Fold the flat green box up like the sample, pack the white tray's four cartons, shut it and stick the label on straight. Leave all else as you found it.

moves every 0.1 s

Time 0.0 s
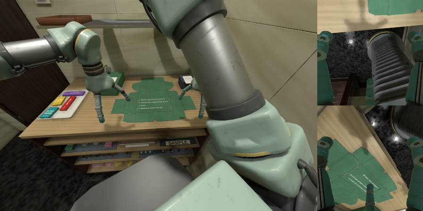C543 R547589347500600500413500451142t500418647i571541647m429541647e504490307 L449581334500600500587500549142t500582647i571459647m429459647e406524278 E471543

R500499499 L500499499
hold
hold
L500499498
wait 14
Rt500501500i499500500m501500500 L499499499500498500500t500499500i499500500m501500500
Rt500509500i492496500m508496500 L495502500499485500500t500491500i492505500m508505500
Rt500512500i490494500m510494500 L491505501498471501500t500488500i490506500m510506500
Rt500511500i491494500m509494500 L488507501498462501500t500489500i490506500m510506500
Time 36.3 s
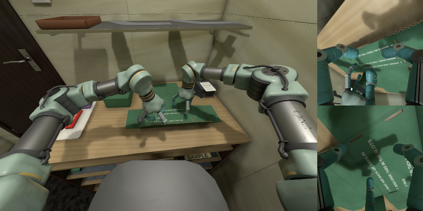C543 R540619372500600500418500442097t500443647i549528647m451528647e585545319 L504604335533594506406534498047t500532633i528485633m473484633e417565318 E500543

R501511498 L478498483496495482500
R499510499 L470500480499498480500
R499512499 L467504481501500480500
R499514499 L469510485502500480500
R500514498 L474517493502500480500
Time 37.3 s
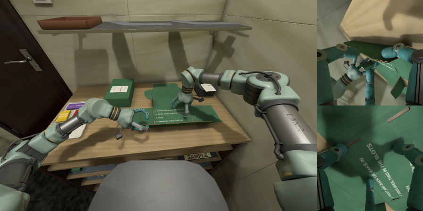C543 R540626373499600500418500443097t500443647i550528646m451528646e585550320 L486614334582557507444582495047t500532633i528485633m473484633e386598287 E500543

Rm499501501 L501497529499500506500
Ri499502502 L506495529499500512500
L513494527499500516500
L519493525499500518500
R501511498m498501501 L525493521499499517500
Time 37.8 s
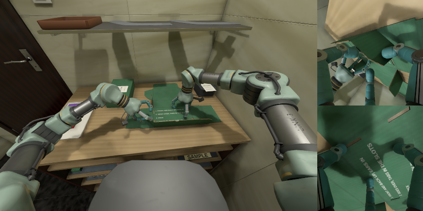C543 R540626373499600500418499443097t500443647i550528646m452528646e584550320 L491612347568573506428569494047t500532633i528485633m473484633e395589301 E500543

L528493517499499515500
L530496511499500511500t500499499
L531498507500500508500
Rm497501501 L532501499500500504500
Ri498502502 L532502493
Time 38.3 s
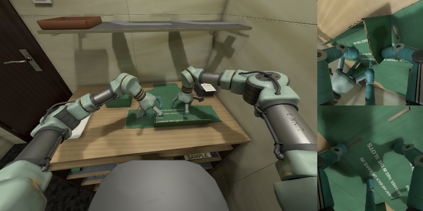C543 R540626373499600500418499443097t500443647i550528646m452528646e584550320 L504612351557582505418557493047t500532632i528485633m473484633e411581313 E500543

L529502487500500498500t500499500
L525502484500500496500
L519502484501500494500
Ri498503501m496502501 L515502484501500493500
L511502485501500493500
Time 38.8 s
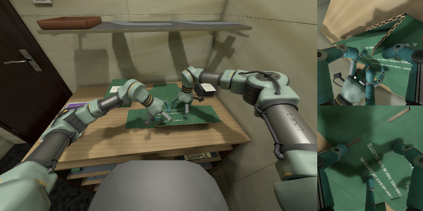C543 R540626373499600499418499443097t500443647i550528647m452528647e584550320 L514613344562578506422563493047t500531632i528485633m473484633e416586314 E500543

L508501486500500494500
L505500492500500496500
Rm496502500 L500499499t500500501
L490495516500500503500t500501501
L479490530499500508500
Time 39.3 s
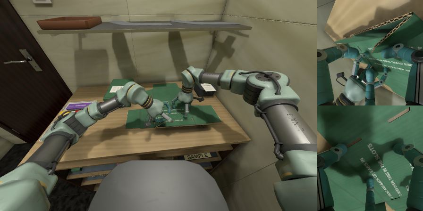C543 R540626373499600499418499443097t500443647i549529647m451528647e584550320 L515612343566575506425566494046t500531633i528485633m473484633e415589312 E500543

L469478532499500512500t500501501
L463470524498500515500
Ri498502500 L456471516499500516500t500500499
Rm495501500 L451480512499500516500t500500499
L446493509499500514500
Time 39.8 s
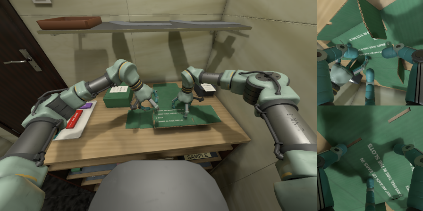C543 R540626373499600500418499443097t500443647i549529646m451529646e584550320 L494602354545589504411545493047t500532632i528485633m473484633e410569316 E500543

Rt500499500 L444501507498500513500
R500511498500500499500 L443507505498500513500
L445509505499500513500
L450516504499500512500
Ri498502502 L457525503499500511500
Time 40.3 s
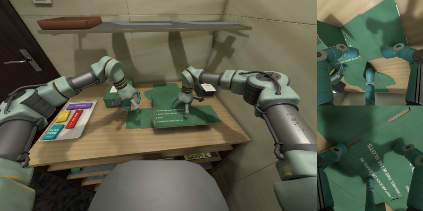C543 R540626373499600500418499442097t500443647i549529646m451528646e584550320 L468607357527596502404527492047t500532632i528485633m473484633e399561311 E500543

L468533501499500509500
L478535500500500507500
Rm495502501 L487532499500500505500
L491527499
Ri499502501 L495516499
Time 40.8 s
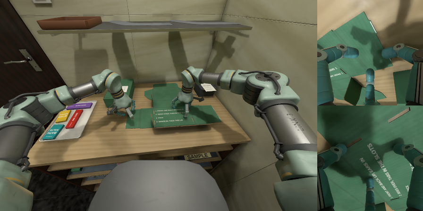C543 R540626373499600499418499443097t500443647i549528647m451528646e584550320 L458622356518598502402518492047t500532632i528485633m473484633e396566308 E500543

L498507499500500501500
L500500500
hold
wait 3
L501500501
Rt500501500
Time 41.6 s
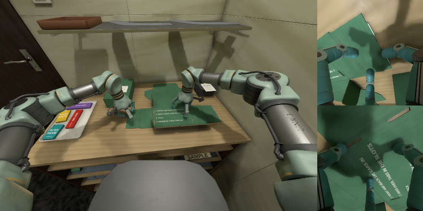C543 R540626373499600499418499443097t500443647i549528647m451528647e584550320 L458623357517598502402518492047t500532632i528485633m473484633e396567308 E500543

hold
hold
Rm494503501 L500506500500500497500
L500513500500500494500
Rm494503500 L499516500500499494500
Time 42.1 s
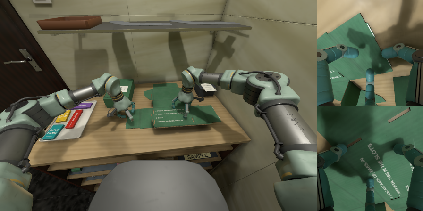C543 R540626373499600500418499443097t500443647i549529647m451528647e584550320 L458625357521598502403521492047t500532632i528485633m473484633e395569307 E500543

L500512500501499494500
L504507500501500495500
L508502500
Rm493503500 L510500501
L510500501500500499500
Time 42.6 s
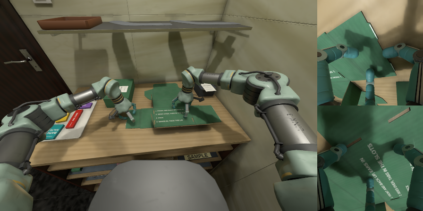C543 R540626373499600499418499443097t500443647i549529647m451528647e584550320 L460628357527596503404527491048t500534632i528485633m473484633e394573306 E500543

L509500501
Rm493503500 L508500501t500496501
Lt500494500
L507501500t500493500
R501511498 L507499500t500492499
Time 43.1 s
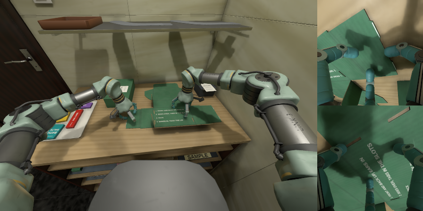C543 R541626373499600499418499443099t500443647i550528647m448529646e585550321 L461628357527596503404527491050t500537634i528485633m473484633e396573307 E500543

Ri498503501m497502501 L507496500t500491499
L507493500t500489498
Rm498501501 L507490500t500488498
Ri497501501m499500501 L508486500500501498500t500487497
Rt500504500i493497500m506497500 L509483500500501497500t500486496
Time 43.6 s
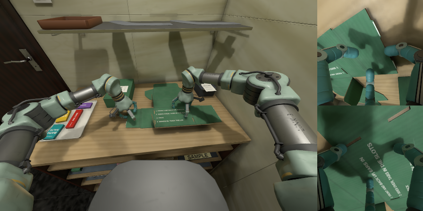C543 R541626373499600500418499443100t500443647i550527646m448529647e585550320 L462624357528596502404528491051t500537636i528485633m473484633e396571307 E500543

Rt500509500i488495500m511494500 L511479501501501494500t500485495
Rt500511500i485493500m515493500 L513477501501501491500t500485495
Rt500509500i487496500m512495500 L517476501501500489500t500487496
Rt500503500i493499501m508498501 L518478501501500489500
Rt500499500i497502501m504500501 L515486500t500494499
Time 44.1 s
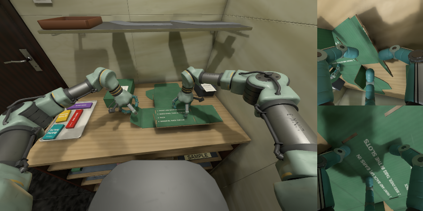C543 R541626373500600500418500443084t500450646i544523646m455524646e585550320 L467614358540591504409541491042t500524631i528485633m473484633e395570307 E500543

Rt500497500i500503501m501502501 L510494500500501496500t500498501
Ri501503501m499502501 Lt500501502
Rt500496500i502504501m499503500 Lt500503502
Rt500496500i503504501m498503500 Lt500504502
Rt500496500 Lt500505502
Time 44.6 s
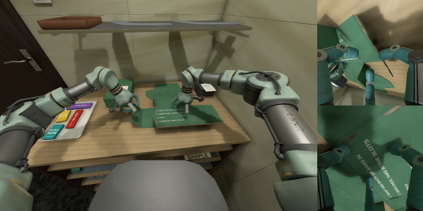C543 R540626373499600500418499443085t500449646i544523646m455524646e585550320 L468613358542591504410542492043t500526632i528485633m473484633e395570306 E500543

Rm497503501 Lt500505503
Lt500505503
Ri504505501 L502501499
Rm497504501 L494506498500500501500
Rt500498500 L481514497500500503500
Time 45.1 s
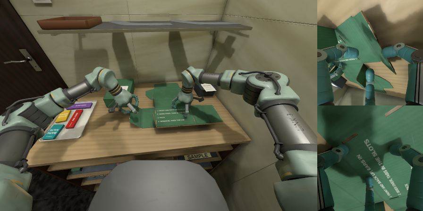C543 R540626373499600500418499443087t500446646i544523645m455524646e585550320 L467613358542591504410542491048t500533634i528485633m473484633e394570306 E500543

L475522497500500505500
L476526497500500505500t500499499
Rm496503501 L485527498499501504500t500499498
L494524499500500503500e501505499
L500516500500500502500e504505501
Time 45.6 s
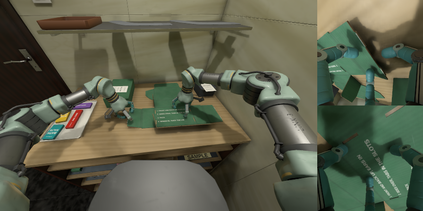C543 R540626373499600500418499443088t500445646i544524645m455525646e585550320 L458625357536593503407536492047t500531633i528485633m473484633e390574302 E500543

L502508500e503502501
L505502500
L510500500
L515499501
L516499501500500499500
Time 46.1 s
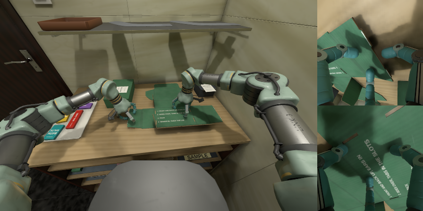C543 R540627373499600500418499443088t500445646i544524645m455525646e585551320 L462628357535594503407535492047t500532633i528485633m473484633e392575304 E500543

L516498501
L516497501
L517489501500500498500
L517479501500500495500
L518465501501500492500
